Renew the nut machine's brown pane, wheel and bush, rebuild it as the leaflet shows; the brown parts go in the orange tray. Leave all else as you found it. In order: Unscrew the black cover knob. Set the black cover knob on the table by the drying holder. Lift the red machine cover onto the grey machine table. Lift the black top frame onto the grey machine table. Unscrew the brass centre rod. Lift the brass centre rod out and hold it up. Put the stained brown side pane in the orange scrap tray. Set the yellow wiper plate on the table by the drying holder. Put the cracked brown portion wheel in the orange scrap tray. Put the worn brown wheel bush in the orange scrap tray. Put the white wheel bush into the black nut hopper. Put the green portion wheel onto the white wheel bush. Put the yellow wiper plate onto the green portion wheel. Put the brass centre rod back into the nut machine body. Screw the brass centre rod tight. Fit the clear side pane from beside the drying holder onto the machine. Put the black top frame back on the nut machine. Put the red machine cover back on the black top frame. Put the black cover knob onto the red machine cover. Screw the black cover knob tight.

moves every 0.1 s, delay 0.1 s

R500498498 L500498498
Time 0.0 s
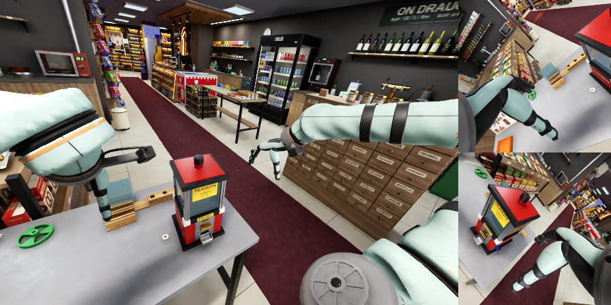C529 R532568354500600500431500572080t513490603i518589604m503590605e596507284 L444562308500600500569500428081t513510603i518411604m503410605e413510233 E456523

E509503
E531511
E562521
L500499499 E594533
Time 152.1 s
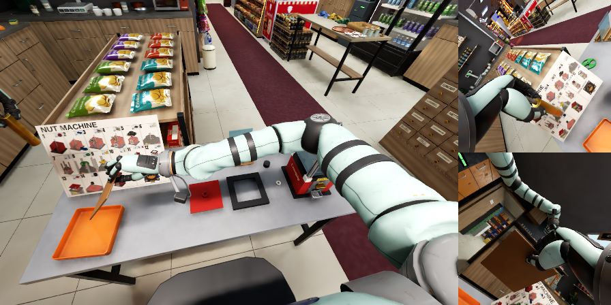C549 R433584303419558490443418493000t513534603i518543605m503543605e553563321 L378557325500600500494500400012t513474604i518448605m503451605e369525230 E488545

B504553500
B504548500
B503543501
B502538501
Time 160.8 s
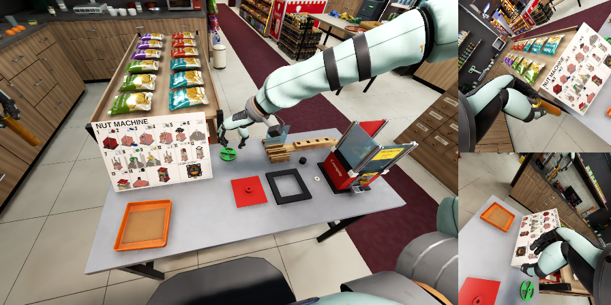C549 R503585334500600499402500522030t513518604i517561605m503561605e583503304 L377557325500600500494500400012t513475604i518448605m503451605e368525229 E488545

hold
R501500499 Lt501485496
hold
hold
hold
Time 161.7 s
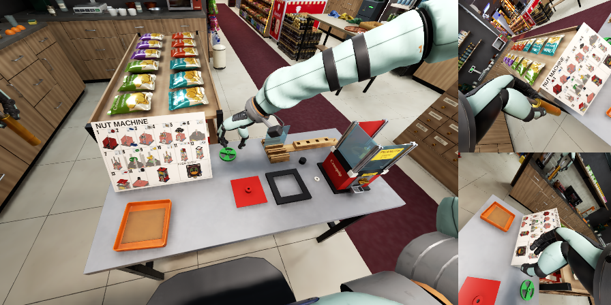C549 R503585334500600500402500522030t513518604i517561605m503561605e583503304 L377557325500600500494500400012t512475605i518448605m503451605e369525229 E488545

B500473500
R507499500 B500466499
B500459499
B500453499
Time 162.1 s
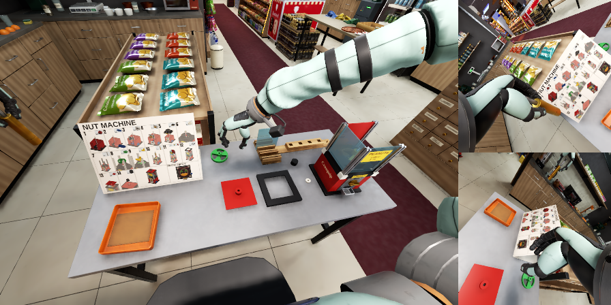C549 R504585334500600499402500522030t513518604i517561605m503561605e582503304 L378557325500600500494500400012t512475605i518448605m503451605e367525229 E488545

B500447499
B500442499
B500438499
B500435499
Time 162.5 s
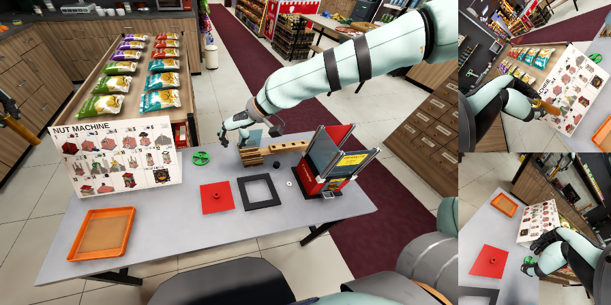C549 R504585334500600500402500522030t513518604i517561605m503561605e581503304 L378557325500600500494500400012t512475605i518448605m503451605e366525229 E488545

B499432499
B499431499
B500431499
B500431499
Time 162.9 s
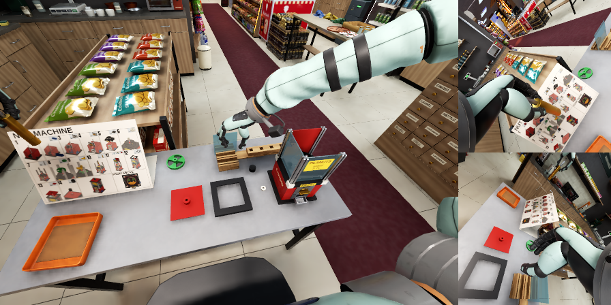C549 R503585334500600500402500522030t513518604i517561605m503561605e579503303 L377557325500600500494500400012t512475605i518448605m503451605e364525229 E488545

B500432499
B500435499
B500438499
B500441499
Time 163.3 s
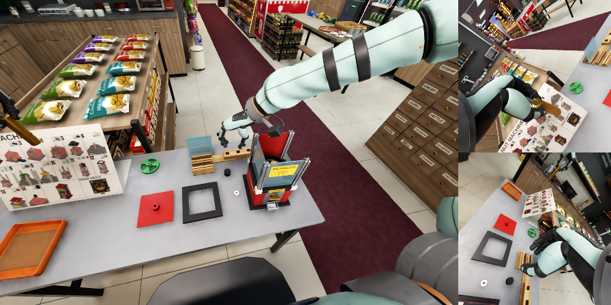C549 R503585334500600499402500522030t513518604i517561605m503561605e579503303 L377557325500600500494500400012t512475605i518448605m503451605e364525228 E488545

B500446499
B500452500
B500458500
B500465499
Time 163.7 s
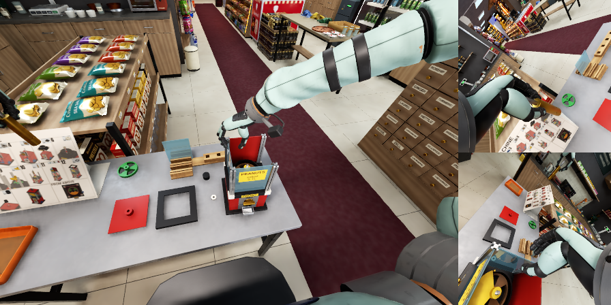C549 R503585334500600499402500522030t513518604i517561605m503561605e579503304 L377557325499600500494500400012t512475605i518448605m503451605e365525229 E488545

B500472499
B500479500
B500487500
Lt503485495i500512496
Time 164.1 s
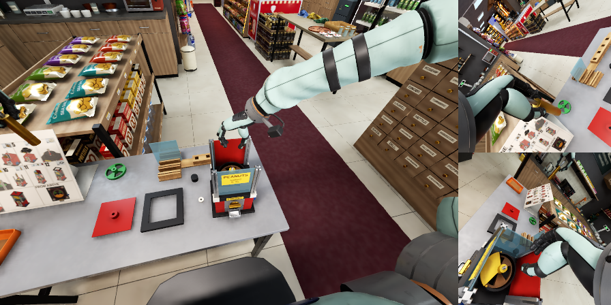C549 R503585334500600499402500522030t513518604i517561605m503561605e581503304 L377557325499600500494500400012t512475605i518448605m503451605e366525229 E488545

hold
hold
R499504498500496500500t500498500i500502500m500502500
R501511499500492500500
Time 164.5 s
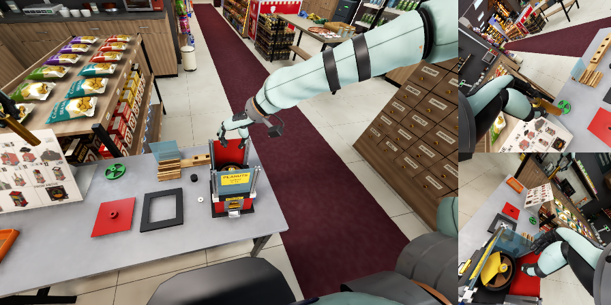C549 R503586334500600500402500521030t513518604i517561605m503561605e583503305 L377557325500600500494500400012t513474605i519448605m503451605e369525230 E488545

R502518499500487500500
R501524498501483500500
R499528498501482501500
R498528498500483501500
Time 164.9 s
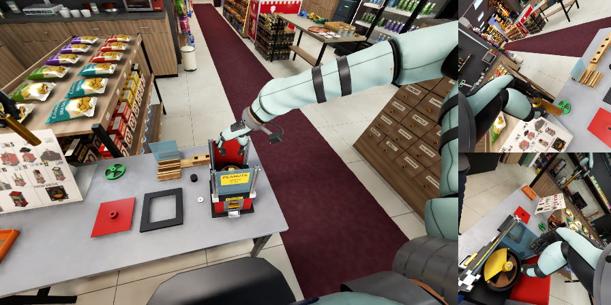C549 R502595333501600500400501499034t513516604i517563605m503563605e584514310 L377557325500600500494500400012t513474605i519448606m503451605e368525229 E488545

R499524498500490500500
R500518498500497500500e495512506
R501510498
hold
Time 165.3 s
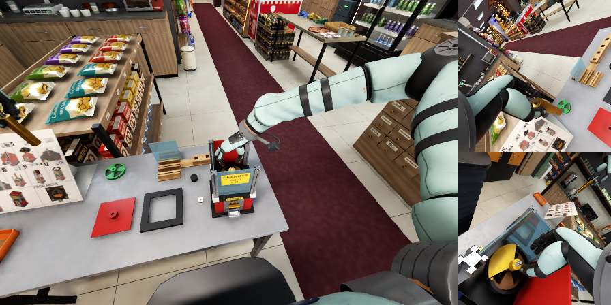C549 R502605333500600500401500486034t513516604i517563605m503563605e583525314 L377557325500600500494500400012t513474605i519448606m503451605e368525229 E488545

hold
hold
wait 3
R502498499
hold
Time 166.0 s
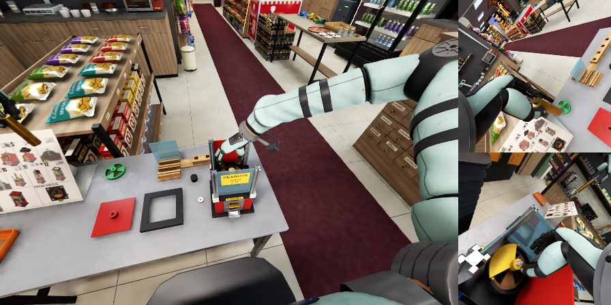C549 R502606333500600500401500487034t513516604i517563605m503563605e583525315 L377557325500600500494500400012t513474605i519448606m503451605e368525229 E488545

hold
hold
R504506499
R506513500
R504518500
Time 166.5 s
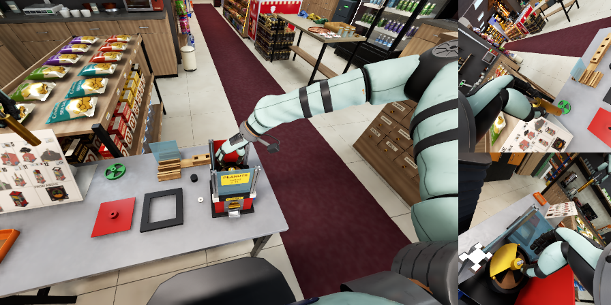C549 R502607333500600500401500487034t513516604i517563605m503563605e584526315 L377557325500600500494500400012t513474605i519448606m503451605e368525229 E488545

R502519499
R502515499
R501510499
R501505498
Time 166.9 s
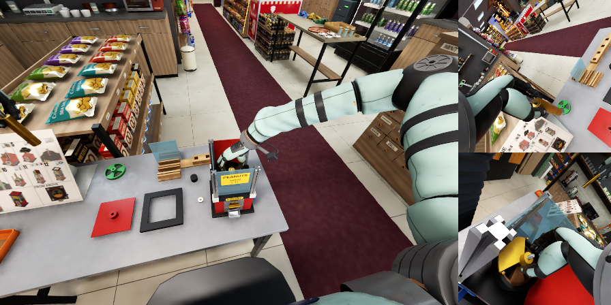C549 R503615333500600500401500487034t513516604i517563605m503563605e583532316 L377557325500600500494500400012t513474605i519448606m503451605e368525229 E488545

hold
hold
hold
Rt500505500i500495500m500495500
hold
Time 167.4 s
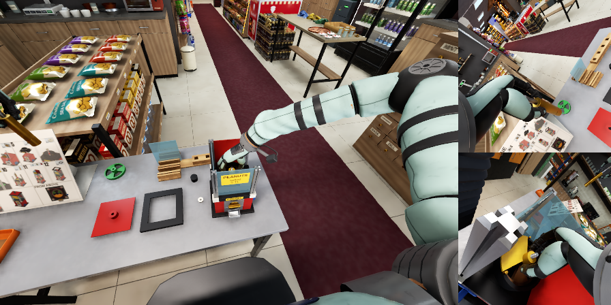C549 R503617333500600500401500487034t513516604i517563605m503563605e583533317 L377557325500600500494500400012t513474605i519448606m503451605e368525229 E488545

Rt500505500i500495500m500495500
Rt500504500i500495500m500495500
Rt500504500i500496500m500495500
Rt500504500i500495500m500495500
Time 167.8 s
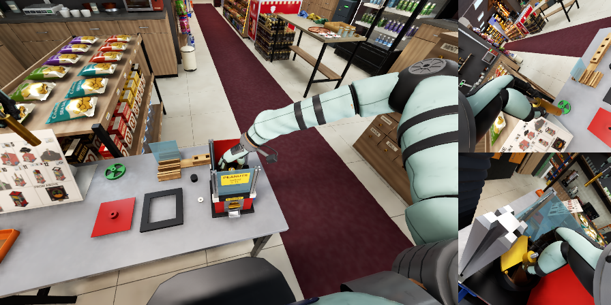C549 R503617333500600500401500487022t513522604i517557605m503557605e583533316 L377557325500600500494500400012t513474605i519448606m503451605e368525229 E488545

Rt500504500i500495500m500495500
Rt500499500i501500500m500495500
Rt500504499i500498499m501499499
Rt501510497i500495498m501499498
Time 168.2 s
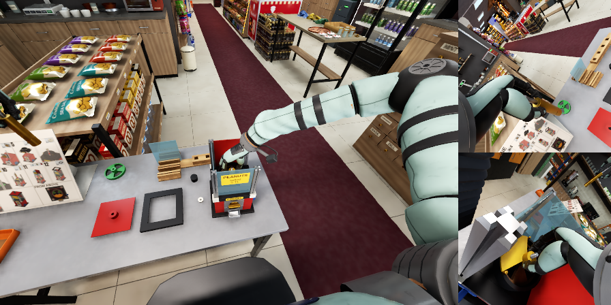C549 R503616333500600500401500487017t513523605i518554606m503552606e583533317 L377557325500600500494500400012t513474605i519448606m503451605e368525229 E488545

Rt501511497i499494498
Rm500497499
R501496499
R501491500501499501500
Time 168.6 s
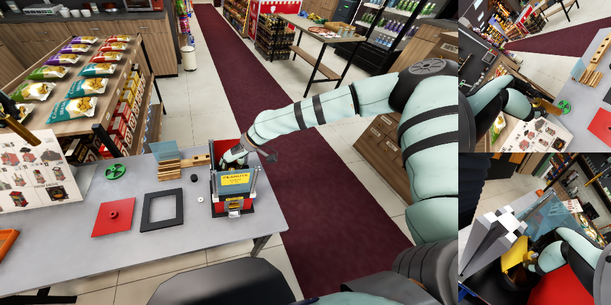C549 R503617333500600500401500487015t513525604i517553605m504553605e583533316 L377557325500600500494500400012t513474605i519448606m503451605e368525229 E488545

R501485500e502492498
R501479500
R501474500t500511497i500493498m500496499
R501469501t500512497i500492498 Lt504485495i498513495
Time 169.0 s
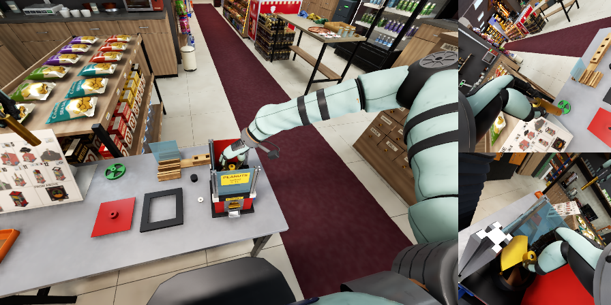C549 R503611333499600501401500486015t514525604i517553605m503552605e584529315 L377557325500600500494500400012t513474605i519448606m503451605e368525229 E488545

R504465503500501500500t500513496m500495498
R507463508500503500500e507482491
R511459516500506500500e509484490
R517454524499508500500e513490489 Lt501485495
